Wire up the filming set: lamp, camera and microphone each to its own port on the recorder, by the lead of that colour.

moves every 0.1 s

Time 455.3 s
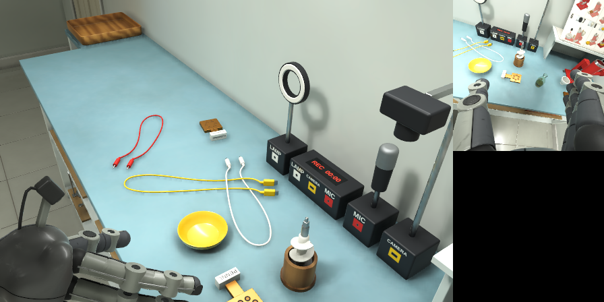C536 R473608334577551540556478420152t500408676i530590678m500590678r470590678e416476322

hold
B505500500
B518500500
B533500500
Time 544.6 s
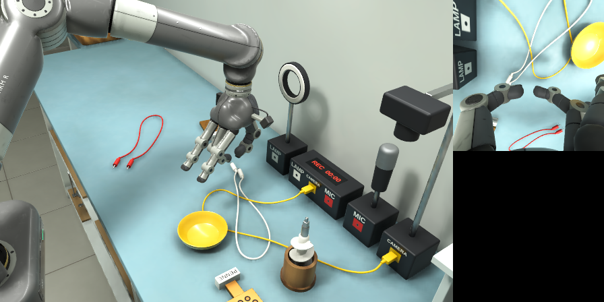C536 R506651454494600496423493437017t500479658i530624657m500519660r470623659e416559436

R509515514499527501500
R511515514500524501500
R510514513500520501500
R507510509500514500500
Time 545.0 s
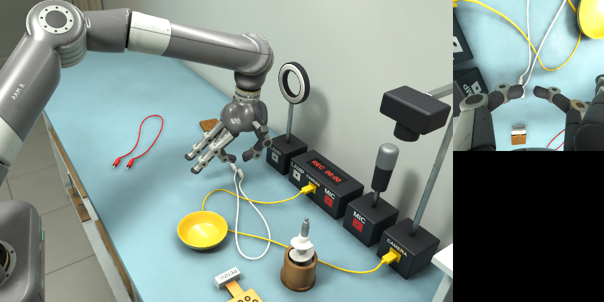C536 R510657460491600497405490470017t500479658i530624657m500519660r470623659e422570441

R504507506500509500500
R503503502
R502501500501501500500
hold
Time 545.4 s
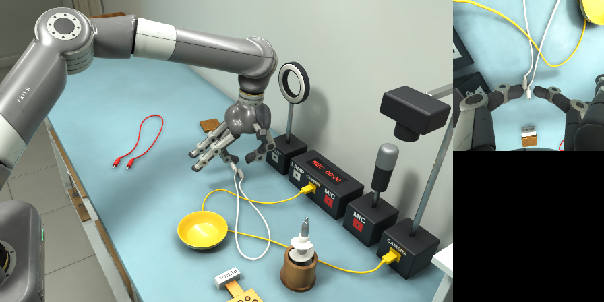C536 R511660462490599498403490478017t500479658i530624657m500519660r470623659e423572442

hold
hold
R496500501500497500500
R491499502500493500500
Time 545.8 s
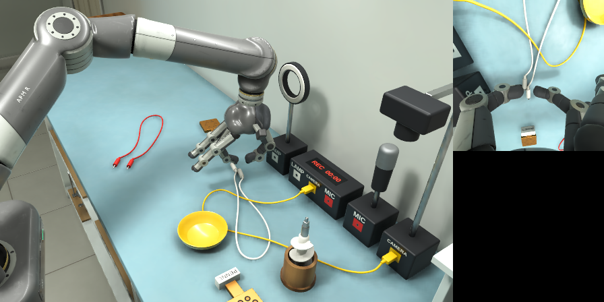C536 R511660462490600498403490476017t500479658i530624657m500519660r470623659e423572442

R484499504500486500500
R478500506500481500500
R473500507499477501500
R470500508499474501500
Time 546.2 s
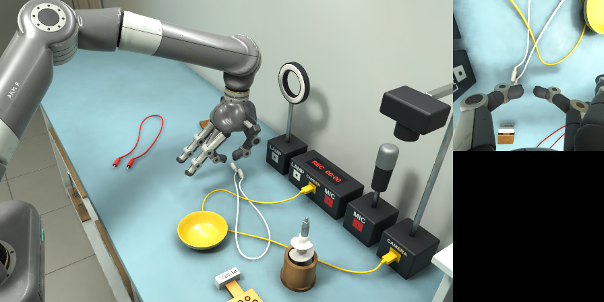C536 R502659464491599495413490451017t500479658i530624657m500519660r470623659e416567441

R469500508499472501500
R469500507499472501500
R470499507499473500500
R471500507499473500500
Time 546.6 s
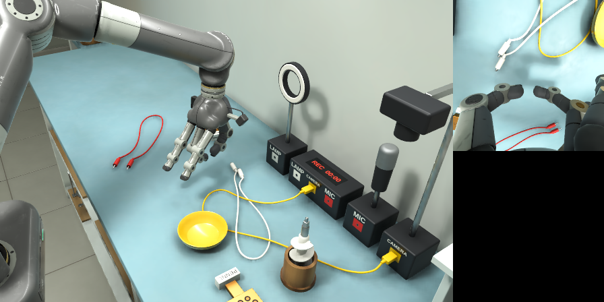C536 R488659468493599491442489420017t500479658i530624657m500519660r470623659e406560439

R471500508499473501500
R471500508499473501500
R471500507499472500500
R470499507499472500500
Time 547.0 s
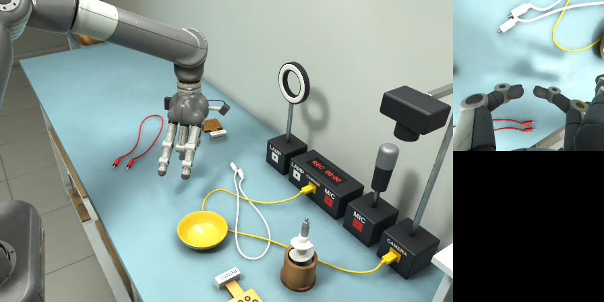C536 R476660471498599488480488403017t500479658i530624657m500519660r470623659e397553435

R471500507499473500500
R471500507499473500500
R471500507499473500500
R471499507499473500500
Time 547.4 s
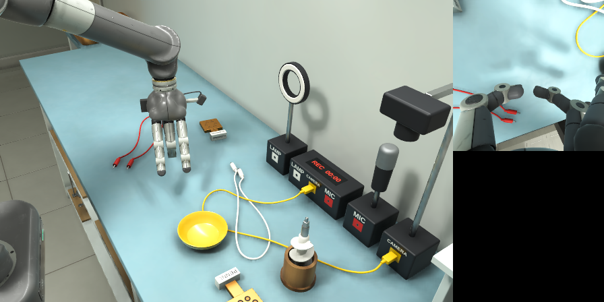C536 R463660474504599487522486403017t500479658i530624657m500519660r470623659e390548430

R470500507499473500500e484491489
R470500507499473500500
R470500507499473500500
R471500506499473499500
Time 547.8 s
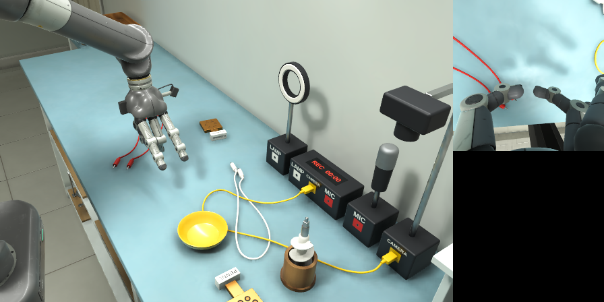C536 R450660478509599488560485421017t500479658i530624657m500519660r470623659e384543424

R471500506499473499500
R470500507499473500500
R469500507500473500500
R470499507500473500500
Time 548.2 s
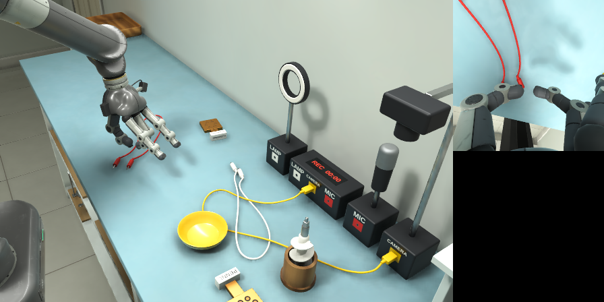C536 R437660481515599492587483453017t500479658i530624657m500519660r470623659e380538417

R472500506500476500500
R476500506500480499500
R482500504500486499500
R489500502500491500500
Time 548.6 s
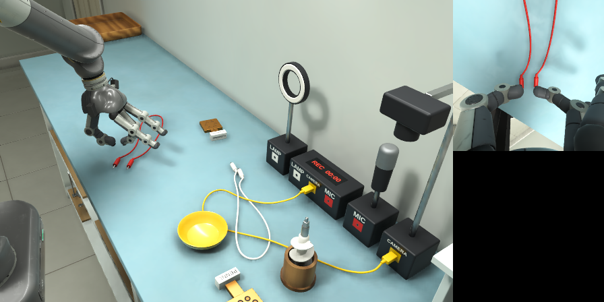C536 R426660483518598497597482482017t500479658i530624657m500519660r470623659e378536413

R495500501500496501500
R499500500
R500500500500500500500
hold
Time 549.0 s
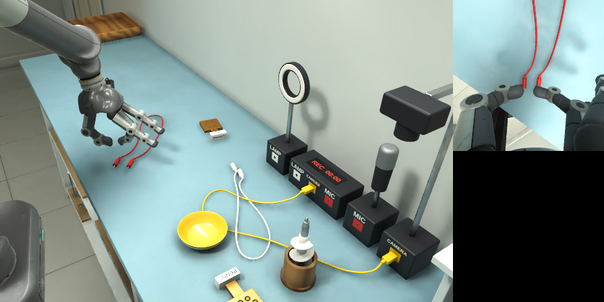C536 R425660484517598497597482486017t500479658i530624657m500519660r470623659e378535412

hold
R501508500500501501500
R501517500500501502500
R502525501500501502500
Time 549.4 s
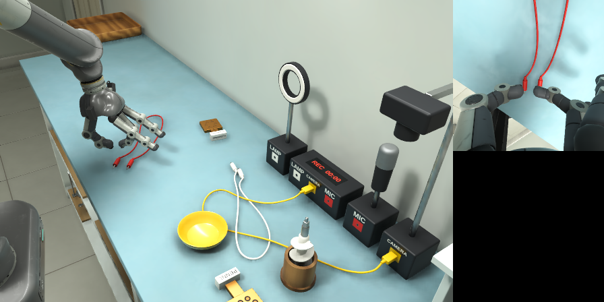C536 R425663484516599497598484485017t500479658i530624657m500519660r470623659e378537415

R502527501501501502500
R501523501501500502500
R501516500
R500510500
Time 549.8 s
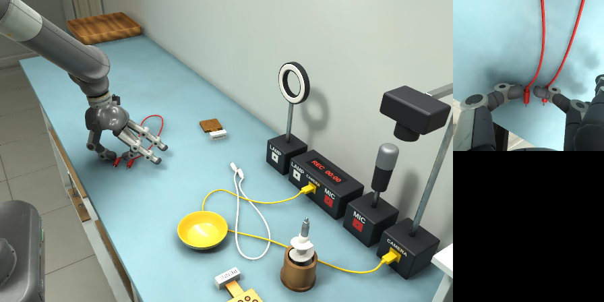C536 R426673484514599497598486485016t500479657i530624657m500519660r470623659e380541420

R500506500
Rt500503501m500495499r500502498
Rm500495500
Rm500495500
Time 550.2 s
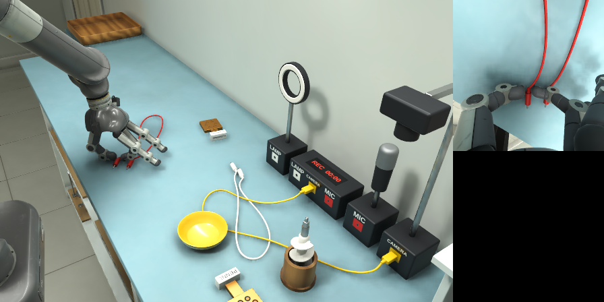C536 R425674485513599498598487485010t500482656i530624657m500516660r470622659e380541421

Rt500502502m500495500
Rm500495500
Rt500502502m500495500
R502504499t500497502m500499500
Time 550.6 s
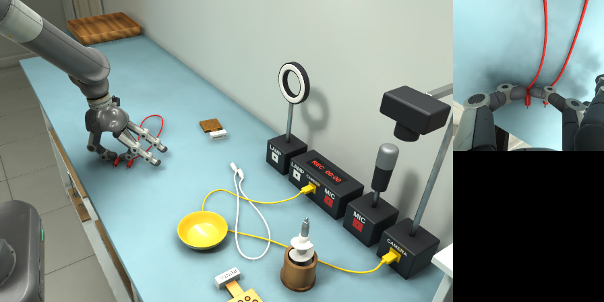C536 R425674485513599498598487484003t500484656i530624657m500511661r470622660e380541420

Rt500501500i500499502m500495497r500502498
Rt500504499i500496504m500490494r500498502
Rt500507498i500493506m500487492r500494505
Ri500493506r500492506
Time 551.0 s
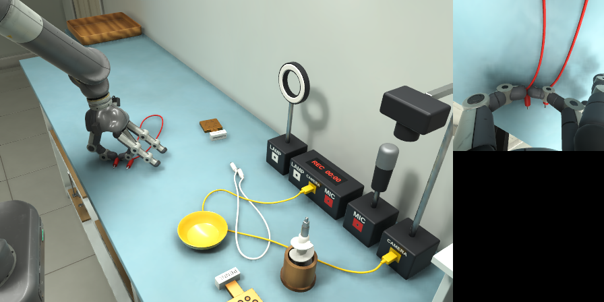C536 R425674485513599498598487484001t500484655i530621660m500508658r470619662e380541421

Ri500492506m500489494r500492506
Ri500492506r500494504
Ri500492506
Rt500507498i500492505
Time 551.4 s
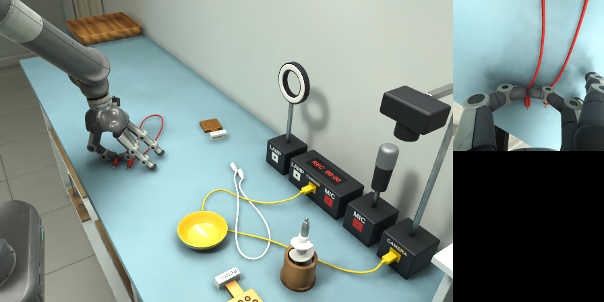C536 R425674485513599498598487484000t500484655i530612667m500508658r470606672e380541421

Ri500492505r500503498
Ri500493504
Ri500493504
hold
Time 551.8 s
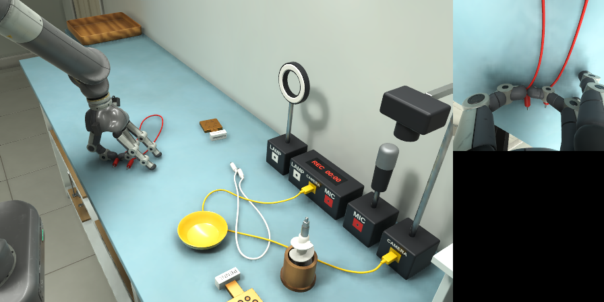C536 R425674485513599498598487484000t500484656i530602673m500508658r470605672e380541421

Ri500496502m500489494r500503498
hold
hold
Ri500496501
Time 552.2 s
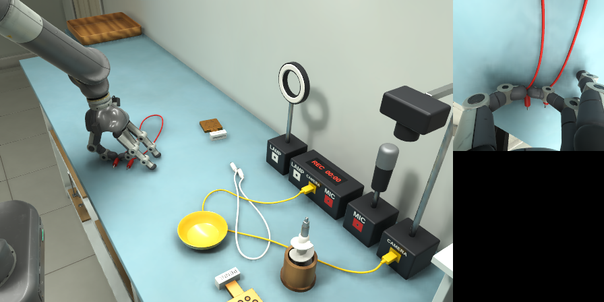C536 R425674485513599498598487484000t500485656i530600674m500508658r470606672e380541421

hold
Ri500495502
hold
hold
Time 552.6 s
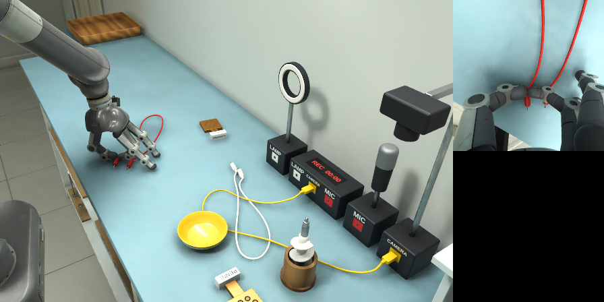C536 R425674485513599498598486484000t500485656i530598674m500508658r470606672e380541421

hold
hold
hold
hold
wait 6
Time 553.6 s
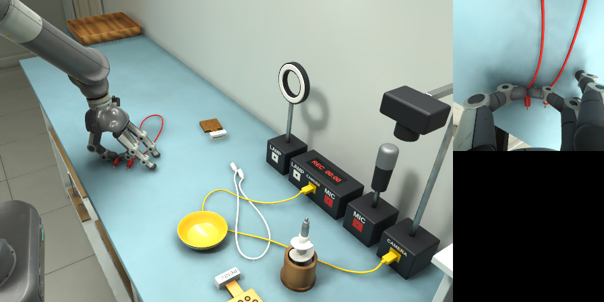C536 R425674485514599498598486484000t500485656i530598675m500508658r470606672e380541421

hold
hold
hold
hold
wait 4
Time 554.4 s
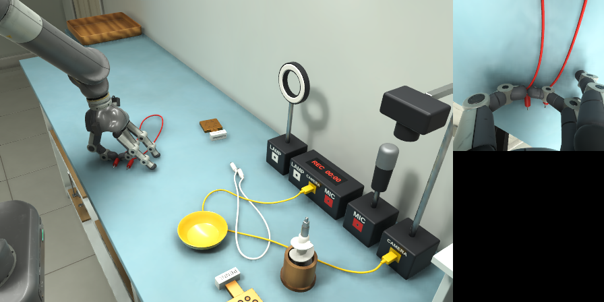C536 R425674485514599498598486484000t500485656i530598675m500508658r470606672e380541421

hold
R501502499t500504499i500499501m500493497r500504497
R501500499t500502501i500504498m500497499r500506496
R501498499i500509496r500509494
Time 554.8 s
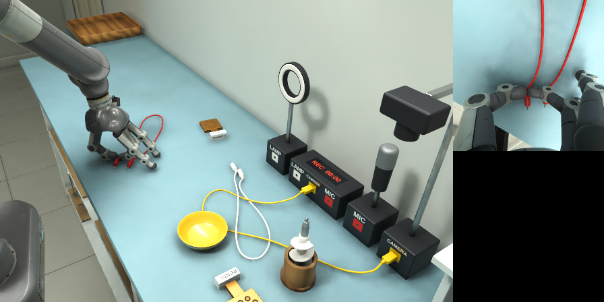C536 R426674484514599498598486484000t500484657i530600674m500508659r470608670e380541420

R501496499i500511494r500509493
R501494500t500503499m500495498r500507495
R501491500i500501499m500494497r500503498
R505487498500497500500i500496502r500500499
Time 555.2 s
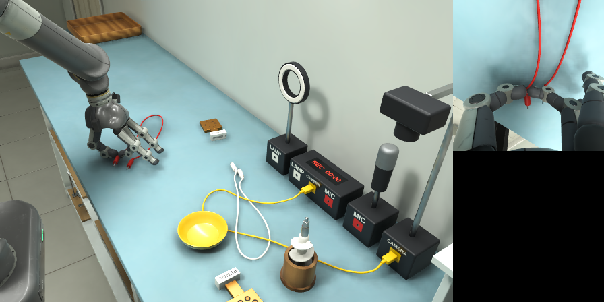C536 R426671484514599498598486485000t500485657i530608670m500508659r470614666e380540419

R511483495499492500500i500493504r500497502
R519480490499486500500t500504498i500492504r500495503
R526478485499481500500i500492504m500493496r500492505
R533479482499476500500t500505498i500494503m500492496
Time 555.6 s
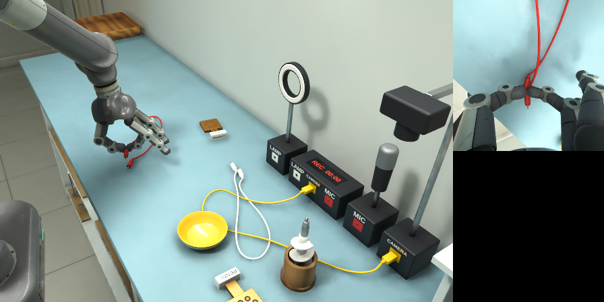C536 R435662479514599500599486509000t500485657i530599674m500508659r470606671e386534412

R538481480498474500500t500506497i500496502m500490495r500493504
R540485478498473500500t500507497i500497501m500489494r500495503
R541490475499472500500t500508496m500488493r500496502
R543493474500472500500m500488493r500497501e520494485
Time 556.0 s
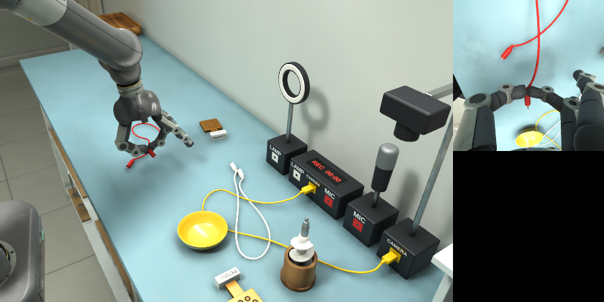C536 R453656469513599505586487549000t500485658i530595676m500507660r470600674e396529403

R543495473500473500500t500506497i500502499m500491495r500499500
R543497473499473500500t500504498i500506497m500495497r500501499
R544497473499472500500t500503499i500511495m500495498r500507496
R544497473500472500500i500512494r500509495
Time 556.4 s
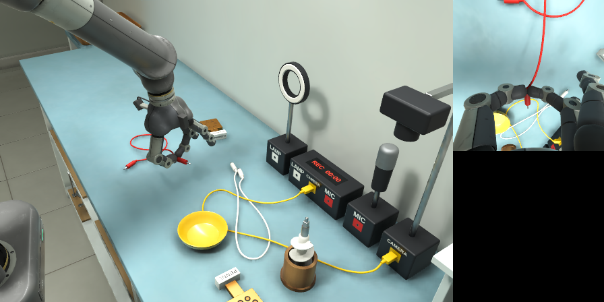C536 R472654457510599509559487580000t500485658i530603672m500508660r470603672e405528397

R543497473500472500500i500510495r500509495
R543497473499472500500t500504498i500507496r500507496
R544497473499472500500i500504497
R544497474500473500500r500503498
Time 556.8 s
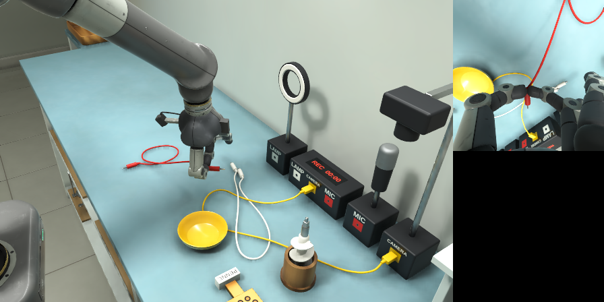C536 R491653445505599511520488597000t500485658i530611667m500508660r470611667e416529394

R544497475500473500500
R545497476500472501500i500501499
R545497477499472501500
R545497478499472500500
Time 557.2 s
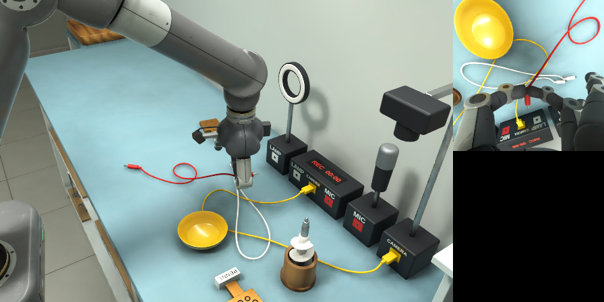C536 R511652435499599511479489597000t500485658i530612666m500508660r470613667e430534393

R544497479499472500500e534518501
R545498478499473501500
R545499477499474501500
R543502475500477500500
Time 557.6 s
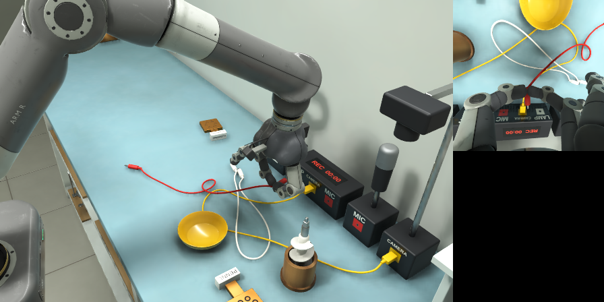C536 R530651425493599509442489581000t500485658i530612666m500508660r470613666e446543392

R541505473501482500500
R539509469501486500500
R538512466500490500500
R536514466501493500500
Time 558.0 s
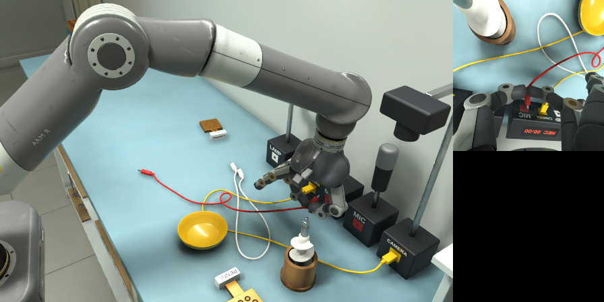C536 R547655411490599508427487568000t500485658i530613666m500508660r470613666e460554387

R535515469501494500500
R529516474501499499500
R522516482502505499500
R513514491502510499500
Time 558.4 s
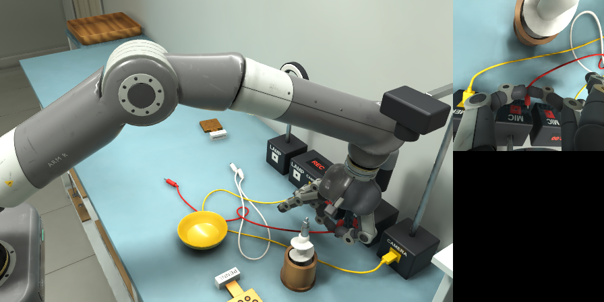C536 R558662400490599510429486569000t500485658i530613666m500508660r470613666e471565381

R508513496501512499500e503506502
R505510498501510498500
R503506498501508499500
R503502496
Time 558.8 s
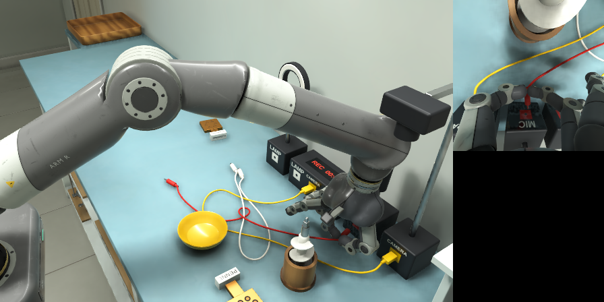C536 R561666399493599513439485578000t500485658i530613666m500508660r470613666e472567381

R502501498
hold
R500500500i500497502r500498501
Ri500495503r500496502
Ri500494504r500495503
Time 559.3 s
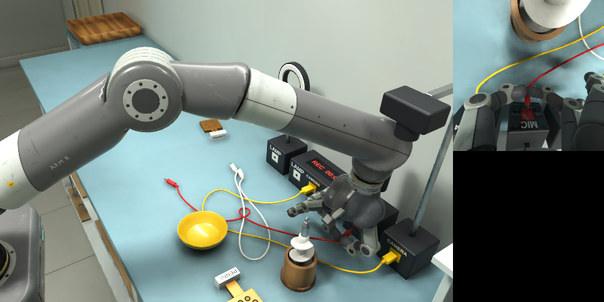C536 R561666399493599513439485578000t500485658i530610668m500508660r470610668e472568381

Rr500495503
hold
Ri500498501r500497502
R501499501500502500500
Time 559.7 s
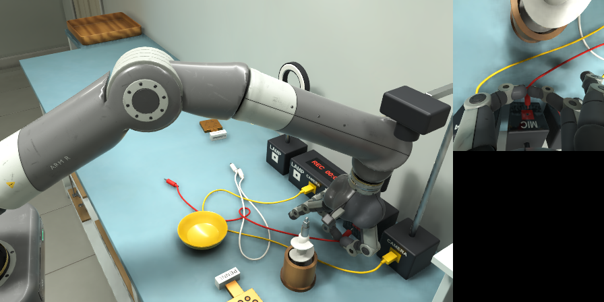C536 R561666399493599513439485578000t500485658i530605671m500508660r470605671e472568381

R501498503500505499500
R501498504500505499500
R501497504501505500500
R502498503501505500500
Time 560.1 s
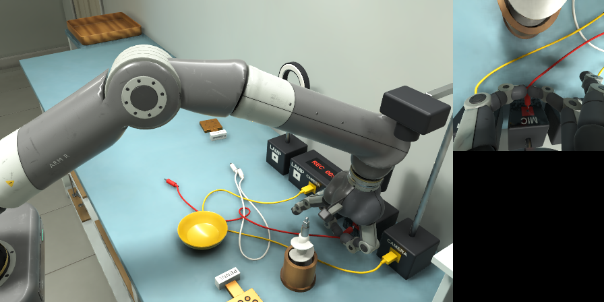C536 R562665401494599514446485582000t500485658i530605671m500508660r470605671e472567381

R502498502500505499500
R501499503
R502501502
R502502501
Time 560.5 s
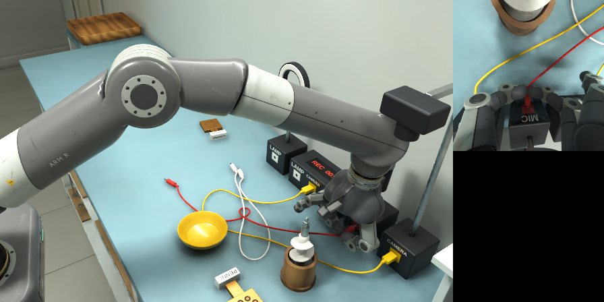C536 R563665402496599514448486584000t500485658i530605671m500508660r470605671e472567382

R502502501
R502502502
R502502502
hold
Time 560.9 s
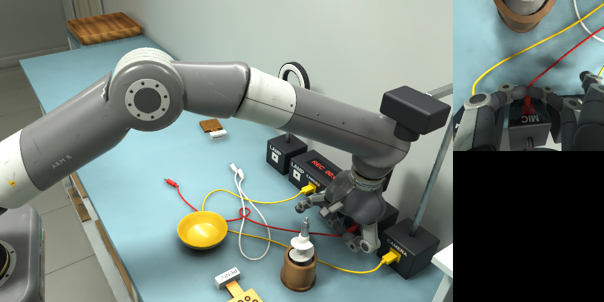C536 R563666402496599514448486584000t500485658i530605671m500508660r470605671e472568382

R501500501
R502500501
hold
R501499500
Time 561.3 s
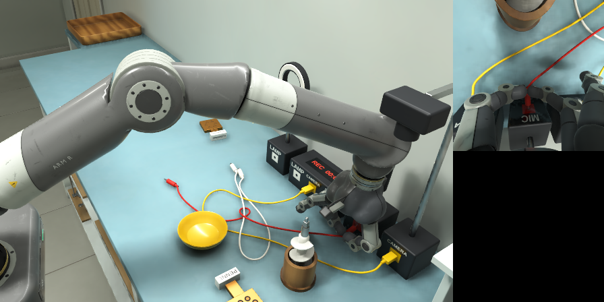C536 R564666403496599514448486584000t500485658i530605671m500508660r470605671e473569382

hold
hold
R500498502501499499500t500504498i500501500m500494497r500501499
R500497503502498499500i500503498m500493496r500504498
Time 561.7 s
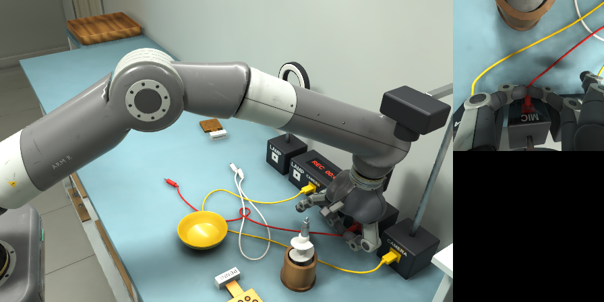C536 R564665403496599515447485584000t500485658i530606671m500507660r470605671e472569382

R501496504502498498500i500505497m500495497r500506496
R502496505502498497500i500507496m500494497r500507496
R503496505503496496500t500505497i500506496r500506496
R505497506504495496500t500506497m500493496
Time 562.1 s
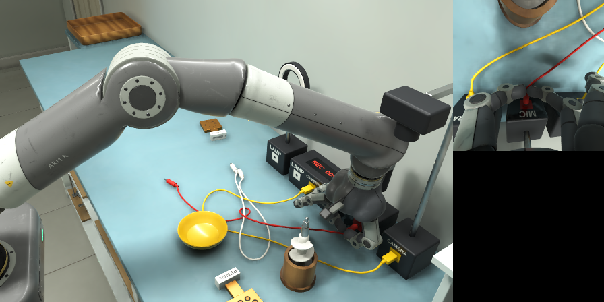C536 R564665404500598518443485581000t500484659i530613666m500507660r470613666e471566381

R506498505503496497500m500492495r500501499
R506497506502497497500t500507496m500491495
R507497507t500508495r500499500
R508498507i500499501m500490494r500499501
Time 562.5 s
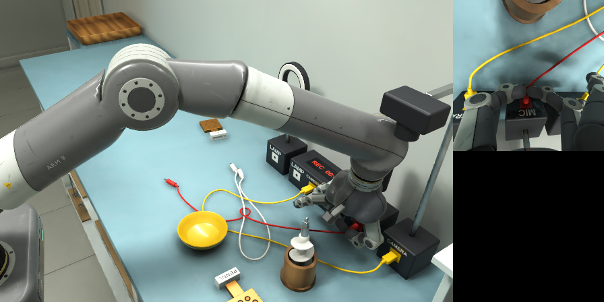C536 R565665404501598520441484579000t500484659i530613665m500507660r470613666e472566380

R508498507t500509495m500489494r500499501
Rt500509494i500498502m500488493r500498501
hold
Rt500510494i500497502m500486492r500498501
hold
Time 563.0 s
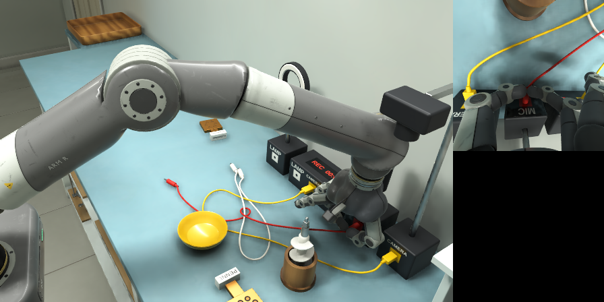C536 R566665405501598520441484579000t500485659i530611668m500507660r470611667e472567380

Rt500511493m500485491r500498502
Ri500498501m500484491r500498502
R503499502
R500499500t500512492i500498501m500484490r500498501
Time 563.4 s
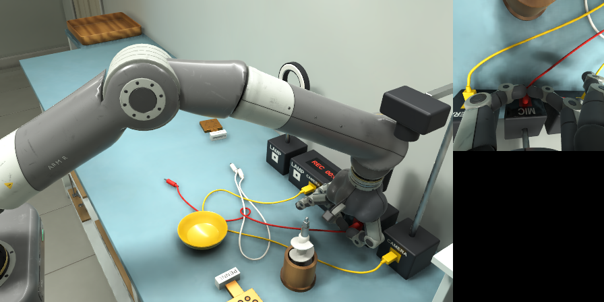C536 R566665405502598520441484579000t500485660i530608669m500507660r470609669e472566380

R499500499t500508494i500503498m500490493r500503498
R499500499t500500497i500512492m500502497r500511492
Rt500495499i500516488m500511500r500515489
R498499499t500494499i500512490m500512501r500512490
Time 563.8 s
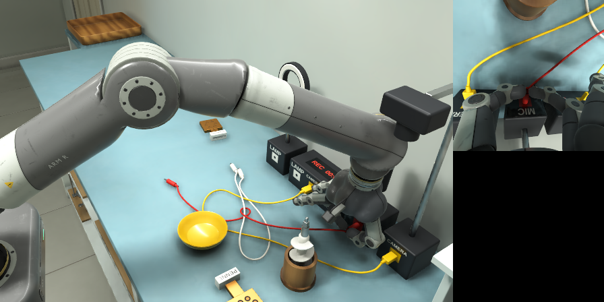C536 R565665405502598521440484579008t500482658i530620661m500513659r470621661e471566380

R498498499497500499500m500512502
R499497499495500497500m500505501r500502498
R498496501495500497500t500499500m500501500r500505496
R496493501497500498500m500499500
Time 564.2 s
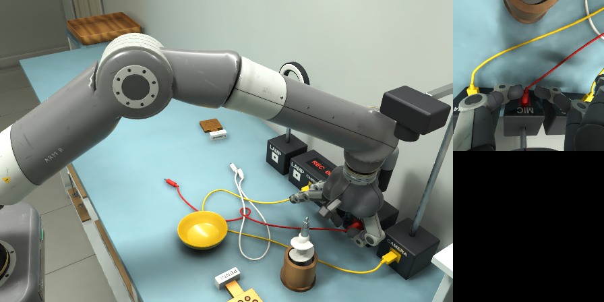C536 R565663405505599515440491579019t500479658i530624657m500520660r470623658e469563382

R492488504r500503497
R486483508501499501500m500499500
R479481513503494502500
R474483517504488503500
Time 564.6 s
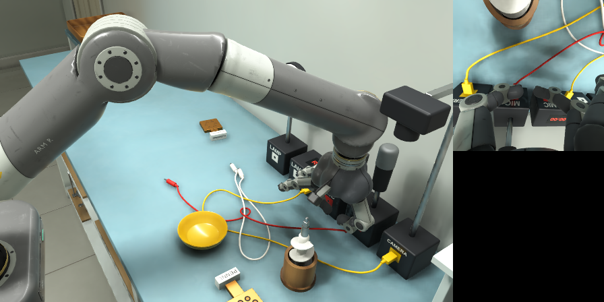C536 R557656409503598518435489575018t500478658i530624657m500519660r470625657e464557382

R470488518504481504500
R469492519504475504500e492491498
R467496519503473503500
R463499519502474502500e491489496
